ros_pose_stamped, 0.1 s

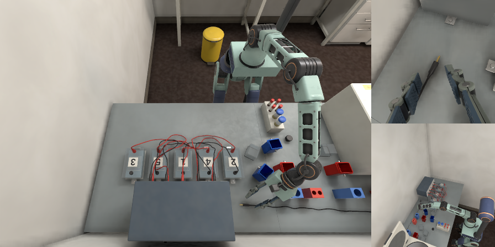R 789 -79 53, 35 -46 -82, -80 -60 0, 46. Base. Camera 806 -389 889, -44 0 -90, 0 100 0
pose: {position: {x: 0.7892, y: -0.0789, z: 0.0532}, orientation: {x: 0.854, y: -0.424, z: 0.270, w: 0.134}}
gripper: {position: 0.0461}
base: {forward: 0.0000, left: 0.0000, turn_left: 0.000}

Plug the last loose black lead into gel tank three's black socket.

pose: {position: {x: 0.7943, y: -0.0848, z: 0.0477}, orientation: {x: 0.854, y: -0.424, z: 0.270, w: 0.134}}
gripper: {position: 0.0431}
base: {forward: 0.0001, left: 0.0000, turn_left: 0.000}
